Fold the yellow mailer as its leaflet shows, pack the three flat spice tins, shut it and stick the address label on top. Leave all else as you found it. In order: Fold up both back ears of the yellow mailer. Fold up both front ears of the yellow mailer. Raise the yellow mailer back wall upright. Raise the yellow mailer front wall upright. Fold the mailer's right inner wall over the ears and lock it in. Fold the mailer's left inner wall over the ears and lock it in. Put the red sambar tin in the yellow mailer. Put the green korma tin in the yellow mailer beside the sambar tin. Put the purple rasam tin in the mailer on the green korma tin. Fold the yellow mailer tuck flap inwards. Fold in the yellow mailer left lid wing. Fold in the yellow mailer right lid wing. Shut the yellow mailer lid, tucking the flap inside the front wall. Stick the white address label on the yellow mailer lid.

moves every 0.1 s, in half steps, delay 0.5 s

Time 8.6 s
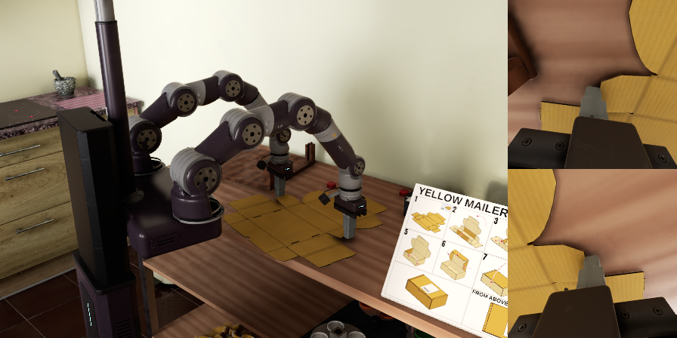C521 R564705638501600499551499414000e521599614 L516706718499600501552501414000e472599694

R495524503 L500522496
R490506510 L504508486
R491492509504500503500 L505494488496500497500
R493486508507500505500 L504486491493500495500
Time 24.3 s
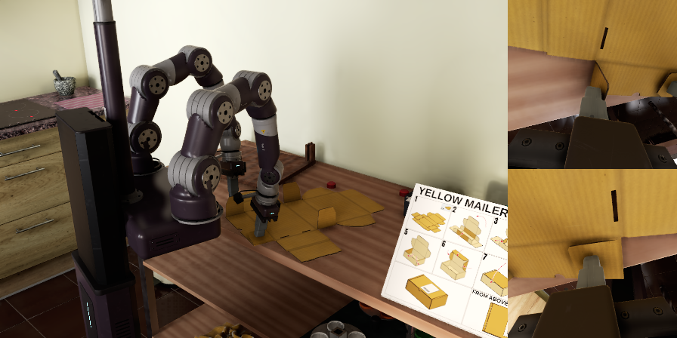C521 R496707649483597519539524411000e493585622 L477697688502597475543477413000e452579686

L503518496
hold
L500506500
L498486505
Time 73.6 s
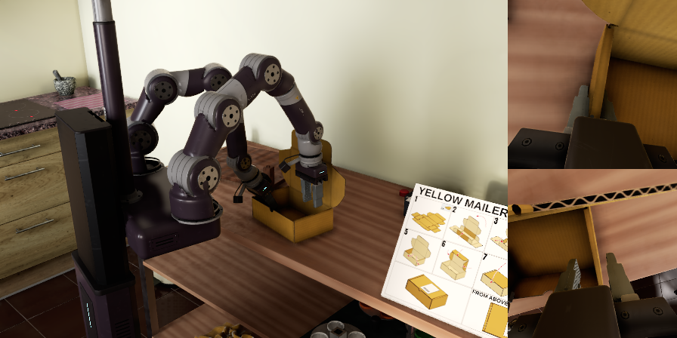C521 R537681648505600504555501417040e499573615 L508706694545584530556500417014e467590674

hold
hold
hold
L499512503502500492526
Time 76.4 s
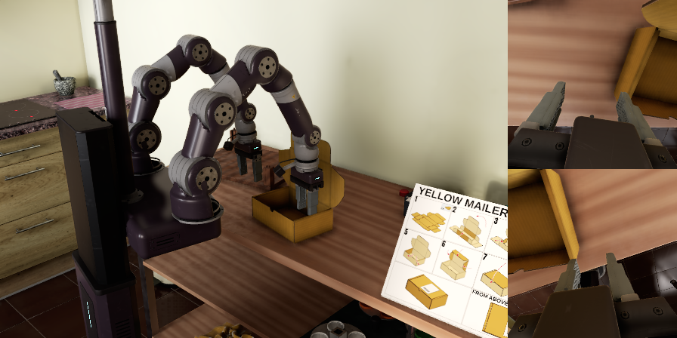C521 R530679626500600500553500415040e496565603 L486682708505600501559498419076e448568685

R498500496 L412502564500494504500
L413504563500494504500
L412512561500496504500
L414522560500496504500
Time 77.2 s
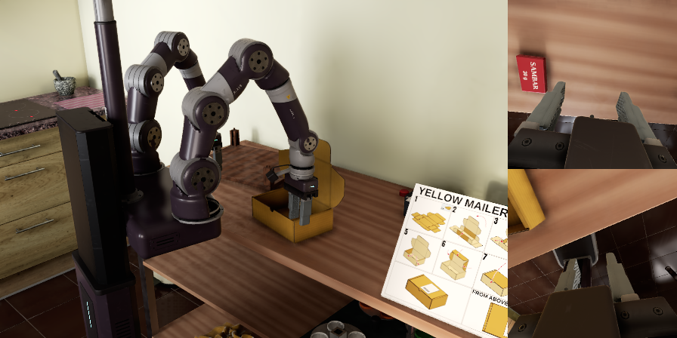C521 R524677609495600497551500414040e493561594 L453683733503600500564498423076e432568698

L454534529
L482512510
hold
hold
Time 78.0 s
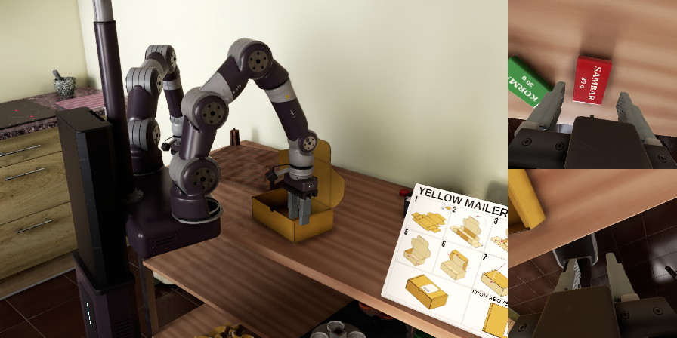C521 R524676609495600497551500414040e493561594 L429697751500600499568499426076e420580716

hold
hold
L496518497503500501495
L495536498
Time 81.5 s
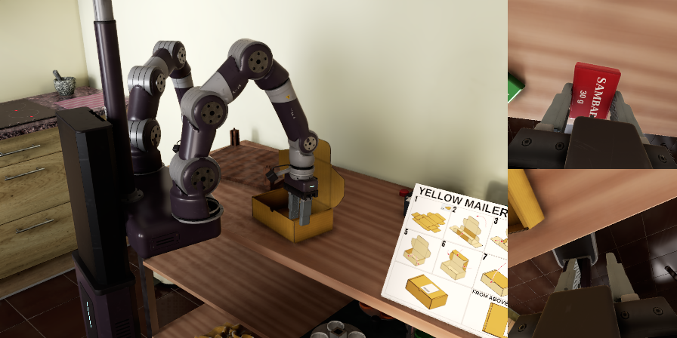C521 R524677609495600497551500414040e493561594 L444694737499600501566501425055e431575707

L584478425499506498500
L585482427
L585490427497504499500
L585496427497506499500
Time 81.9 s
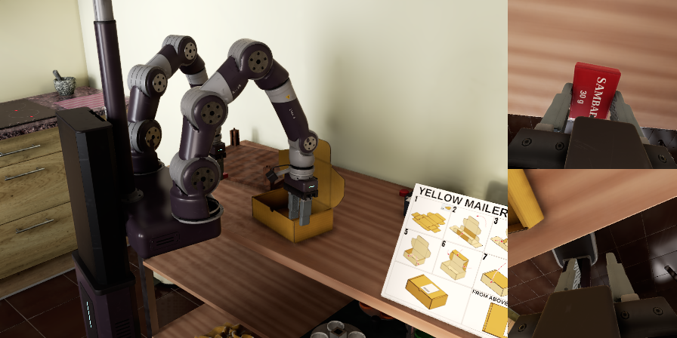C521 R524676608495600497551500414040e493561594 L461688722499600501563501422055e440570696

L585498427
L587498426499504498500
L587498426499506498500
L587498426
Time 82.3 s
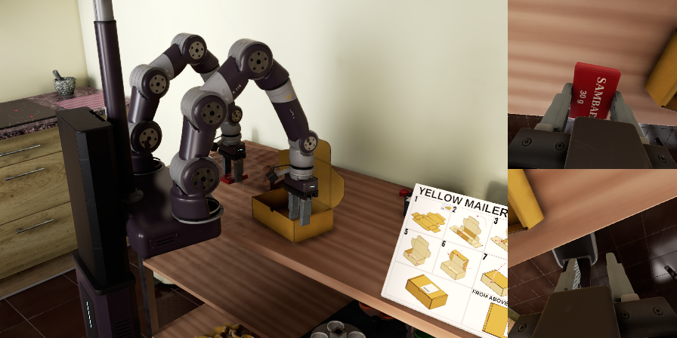C521 R524676608495600497551500414040e493561594 L479685707499600501561502420055e449569686

L585500427498504496500
L587500426498504496500
L568498441499504498500
L535498468
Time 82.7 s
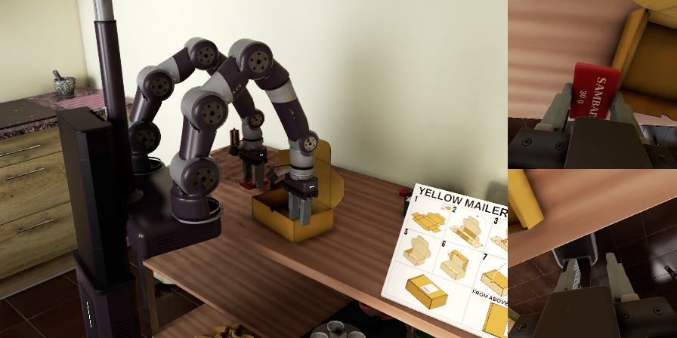C521 R524677608495600497551500414040e493561594 L497685692499600501557502418055e458572677

hold
hold
hold
hold
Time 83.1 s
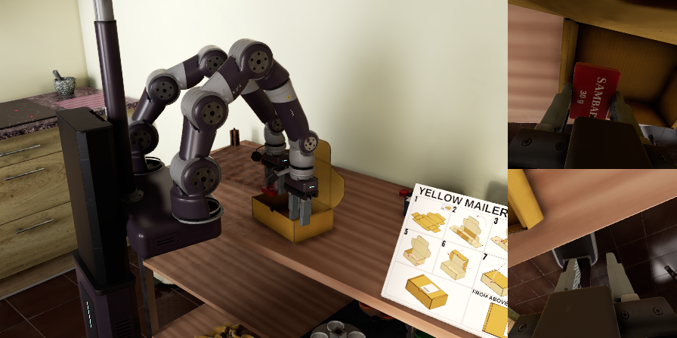C521 R524677608495600497551500414040e493561594 L512685679499600501555501417055e465576671

L498528501
L498556501
L496572502
L496570502499502498500
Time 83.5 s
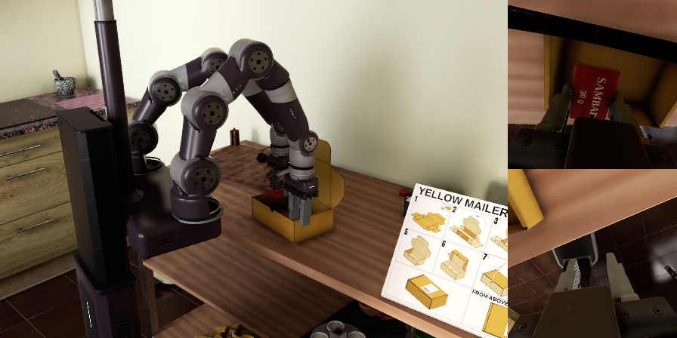C521 R524677608495600497551500414040e493561594 L515685677500600501555501416055e467577669

L496564500
L496558500
L497542499
L497528499
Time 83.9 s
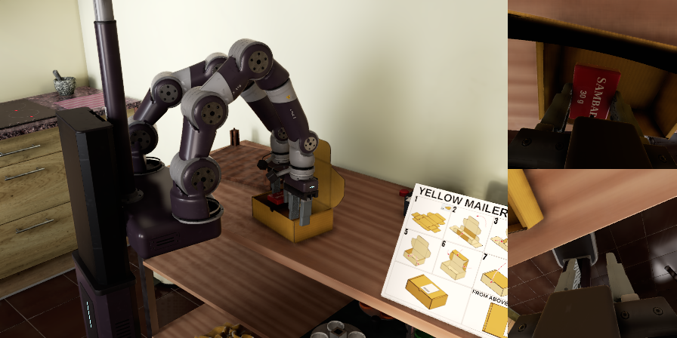C521 R524677608495600497551500414040e493561594 L515692677499600501555501416055e470581669

L497512499
hold
hold
L498502501500500500521
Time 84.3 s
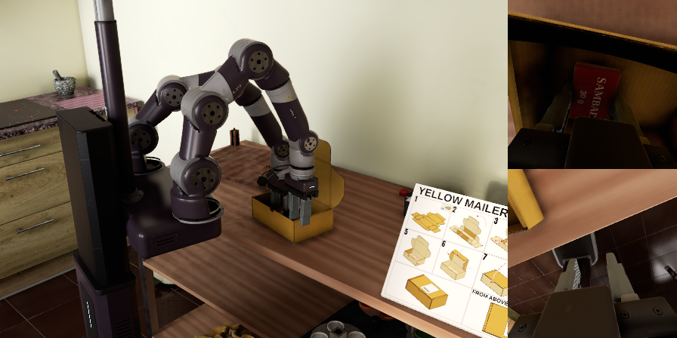C521 R524677608495600497551500414040e493561594 L515706677500600500554500416055e475590670

hold
hold
hold
L497476499
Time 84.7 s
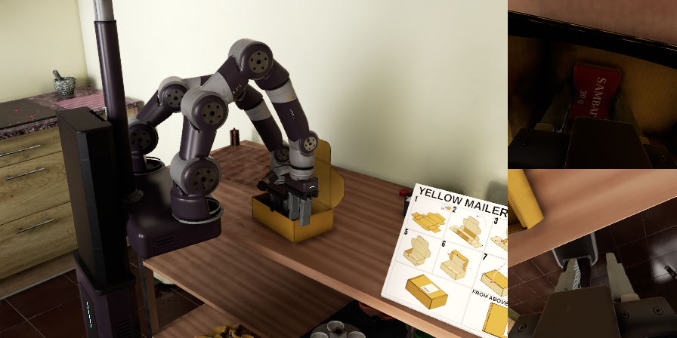C521 R524677608495600497551500414040e493561594 L515708677500600500554500416055e476593671

L497442499
L500414500
L497406499
L483414511500496500500
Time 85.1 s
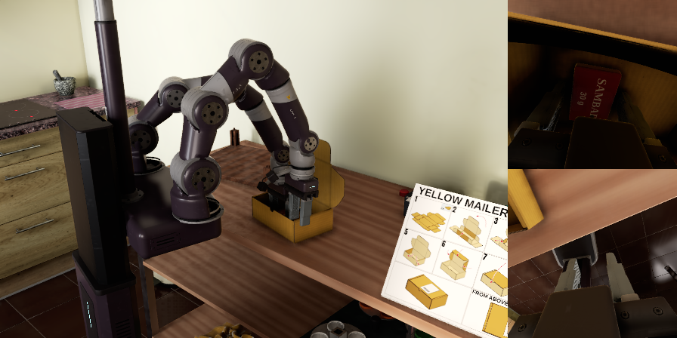C521 R524677608495600497551500414040e493561594 L515709677500600500554500416076e476594671

L460430531498488501500
L438446549498482501500
L423458560501480502500
L414468564501478502500
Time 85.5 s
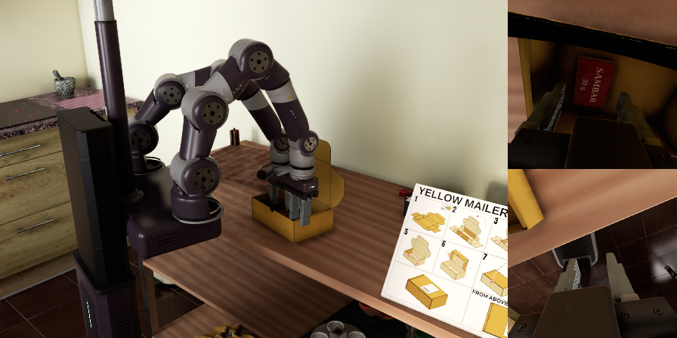C521 R524677608495600497551500414040e493561594 L515696677500600500554500416076e472586670

L412478568501476502500
L412488568501476502500
L411496566499478503500
L412500568501478502500
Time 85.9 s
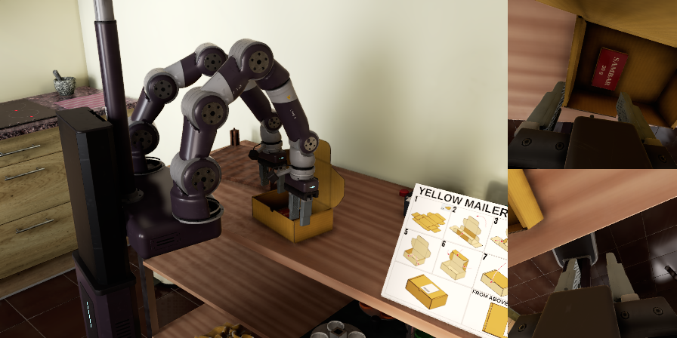C521 R524677608495600497551500414040e493561594 L506683684501600500561499421076e463574672

L410502569501476502500
L410502569501476502500
L410502569501476502500
L412502568501478502500
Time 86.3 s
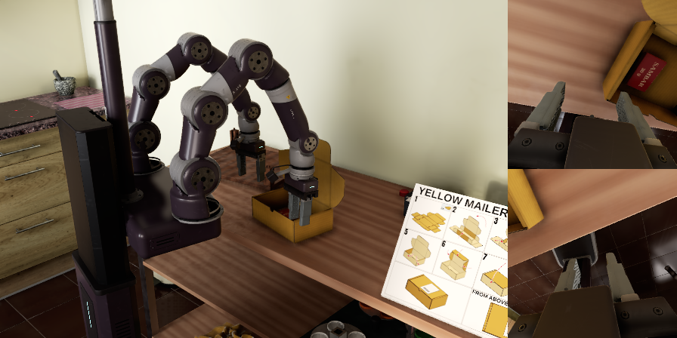C521 R524677608495600497551500414040e493561594 L489679698501600500573499432076e451567679

L412502568501478502500
L411502566501478502500
L411502566501476502500
L410502569502476504500
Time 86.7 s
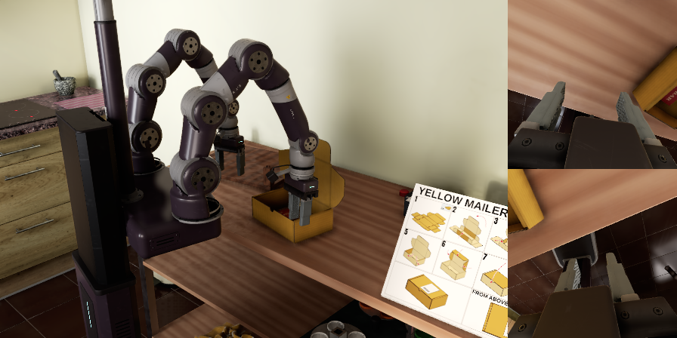C521 R524677608495600497551500414040e493561594 L469680715501600499585499447076e440565688

L412502568502478504500
L412502568501478502500
L412502568501476502500
L410502569501476502500
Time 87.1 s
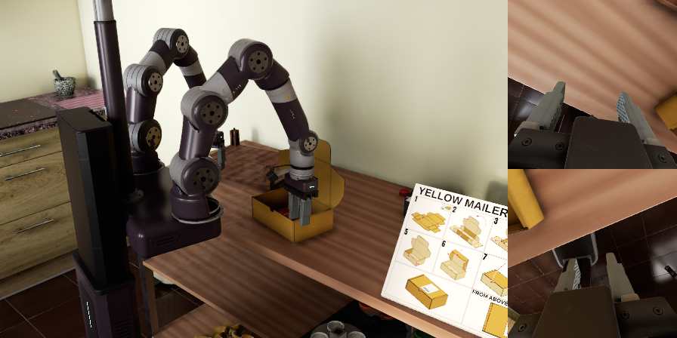C521 R524677608495600497551500414040e493561594 L453680727501600499591499459076e433565694

L409502567501478502500
L411502566503478501500
L412502568504478503500
L412502568502478504500
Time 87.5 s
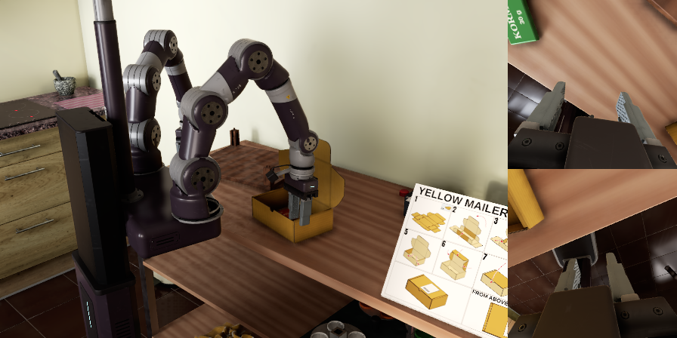C521 R524677608495600497551500414040e493561594 L435681741501600499597499475076e423567702

L412502568501476502500
L428502552501480502500
L463500524
L489498506
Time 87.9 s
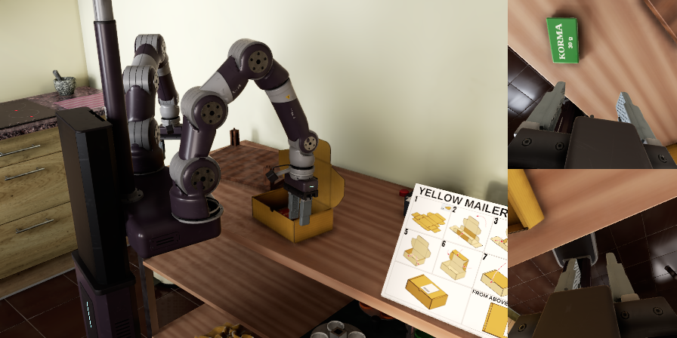C521 R524676609495600497551500414040e493561594 L417681756501600499600499491076e414571710

hold
R501500497
hold
L499504498500500500503
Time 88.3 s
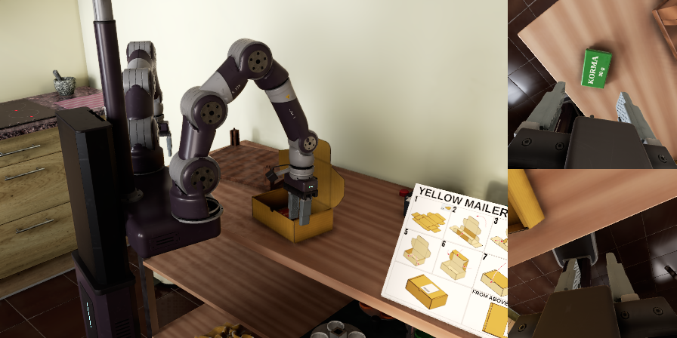C521 R524676609495600497551500414040e493561594 L402682768500600499600500505076e405577717

L505526497
L512552496
L514564497502498499500
L512562498
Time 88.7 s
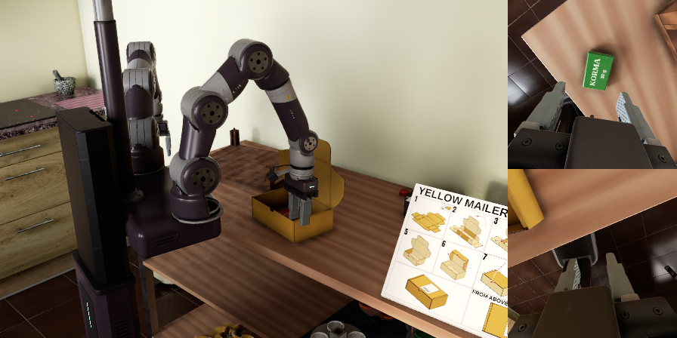C521 R524677609495600497551500414040e493561594 L402682768500600500600500505076e404577718

L507538496
L503512496
hold
hold
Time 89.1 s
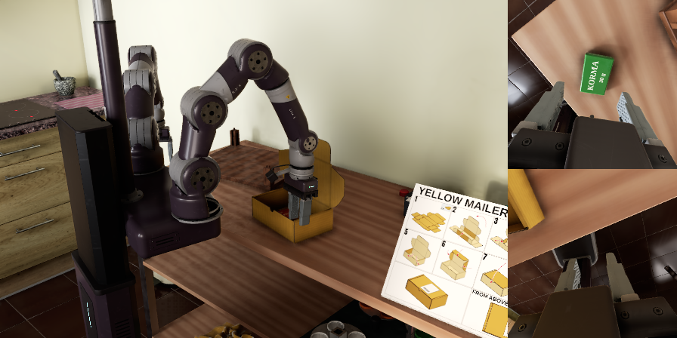C521 R524677609495600497551500414040e493561594 L404691768500600500600500506079e405583721

hold
hold
L500518496500500500493
L501538493
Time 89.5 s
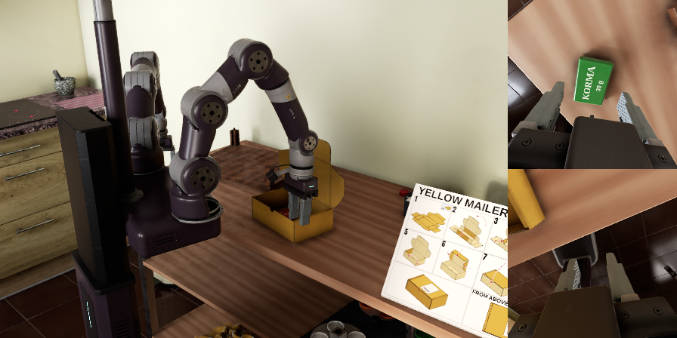C521 R524677609495600497551500414040e493561594 L405697768500600500600500506079e406586723

L501544493
L500538496
L501532497
L499526498
L498514496
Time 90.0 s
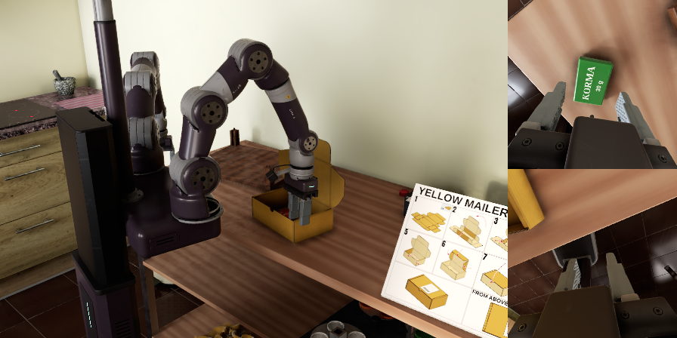C521 R524677609495600497551500414040e493561594 L405699768500600500600500506072e406589724

hold
hold
L501498497
hold
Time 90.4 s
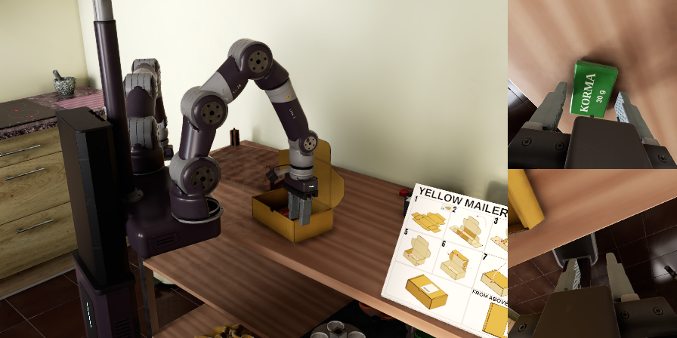C521 R524677609495600497551500414040e493561594 L405708768500600500600500506072e406594727

hold
hold
L500496496
hold
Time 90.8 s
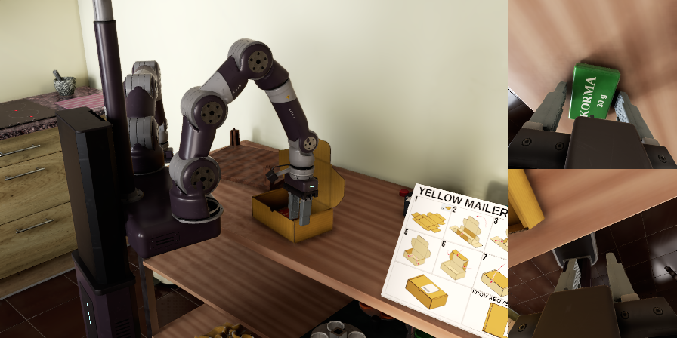C521 R524677609495600497551500414040e493561594 L405709767500600500600500506072e405595727

L501496497
hold
hold
L499498498500500500494
hold
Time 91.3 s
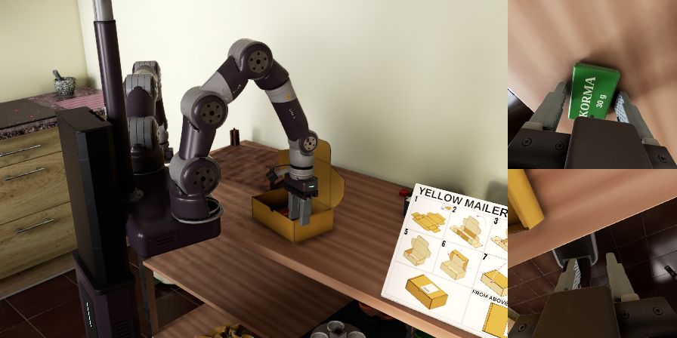C521 R524677609495600497551500414040e493561594 L405709767500600500600500506072e406595727

L498498496500500500494
hold
L500496496500500500494
L501496497
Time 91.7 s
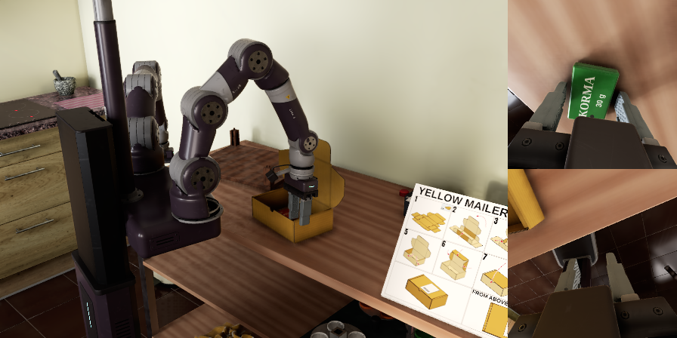C521 R524677609495600497551500414040e493561594 L405709768500600500600500506066e406595727

L499496498500500500494
L499498498
L501482497500500500494
L503456496
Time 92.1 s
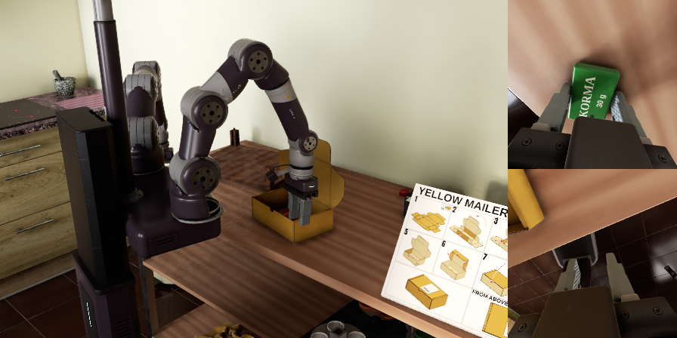C521 R524677609495600497551500414040e493561594 L405709767500600500600500506055e406595727

L517442482502504499500
L543448458500512500500
L566462437500516500500
L579472428500520500500
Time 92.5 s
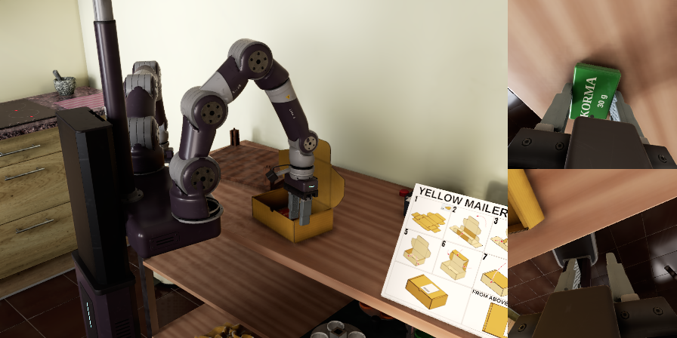C521 R524677609495600497551500414040e493561594 L405708767500600499600500506055e406594727

L583476426499522498500
L582476424497522499500
L583476423497520499500
L583476423499520498500
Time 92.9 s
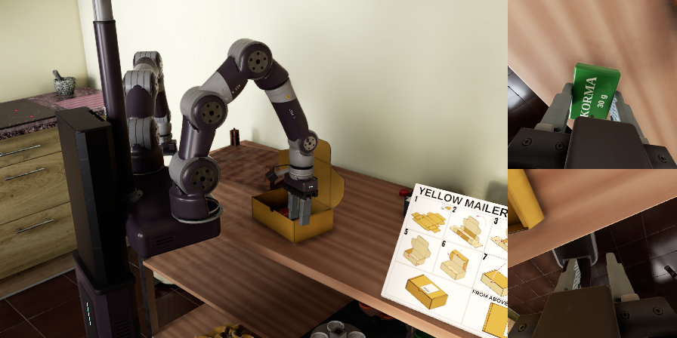C521 R524676609495600497551500414040e493561594 L411699762500600500600500501055e408586722

L583478423499522498500
L582478424499522498500
L582478424497522499500
L583478423499520498500
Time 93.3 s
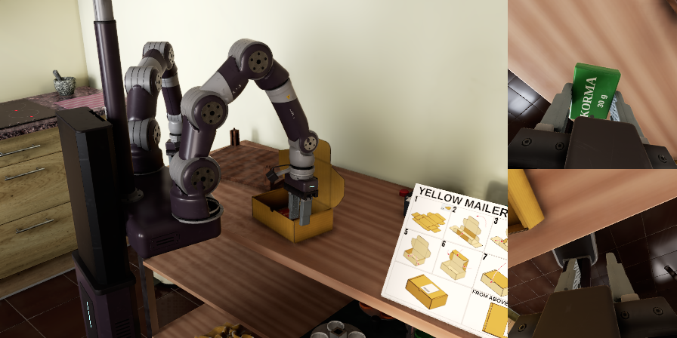C521 R524677609495600497551500414040e493561594 L428694747499600500599501486055e419577714

L582478424499520498500
L583480423499522498500
L583484423497522499500
L584488425497522499500
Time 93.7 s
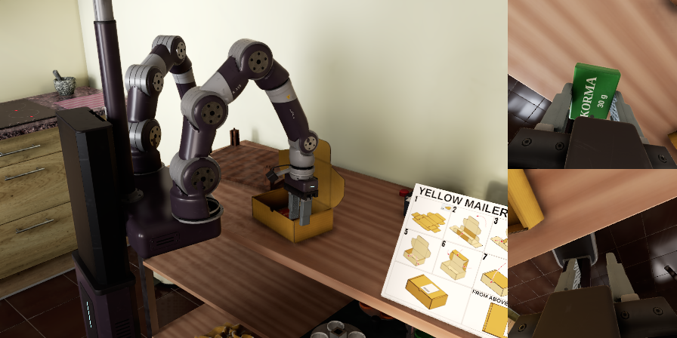C521 R524677609495600497551500414040e493561594 L447689730499600500595501469055e432570701

L584492425499522498500
L586496424498522496500
L586498424498520496500
L586498424497520499500
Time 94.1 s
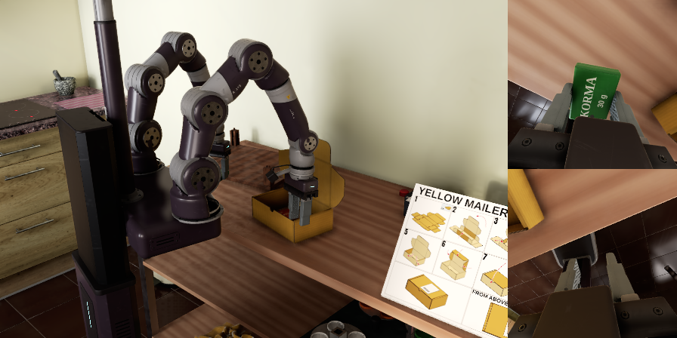C521 R524677608495600497551500414040e493561594 L462686716499600501590501457055e438567693

L583498423497522499500
L583498423499522498500
L584498425499522498500
L586498424499520498500
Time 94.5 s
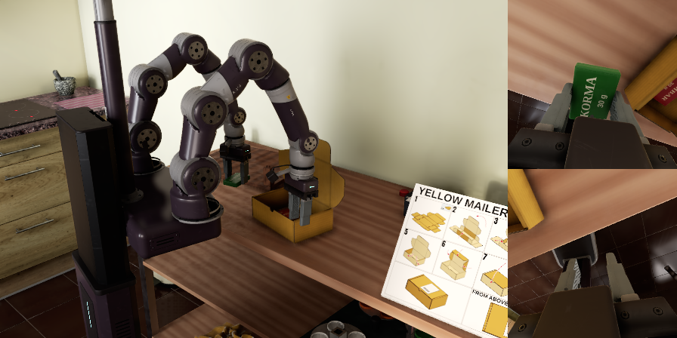C521 R524677608495600497551500414040e493561594 L480684701500600501583501444055e447567683

L586498424499520498500
L586498424499522498500
L586498424499522498500
L584500425498522496500
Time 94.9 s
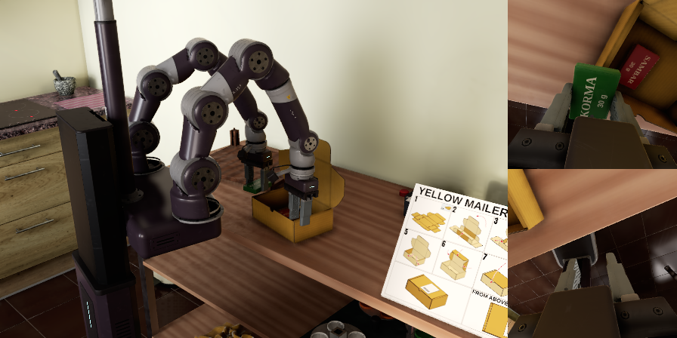C521 R524677608495600497551500414040e493561594 L500684683499600501572501431055e459572672

L565500440498516496500
L533498469499508498500
hold
hold
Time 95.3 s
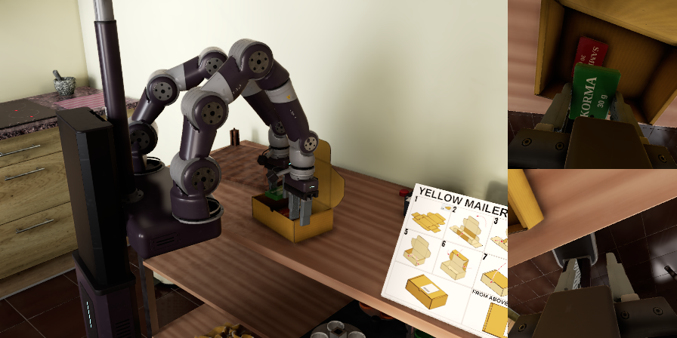C521 R524677608495600497551500414040e493561594 L515684669499600501562501422055e466576666

hold
hold
hold
L496500502
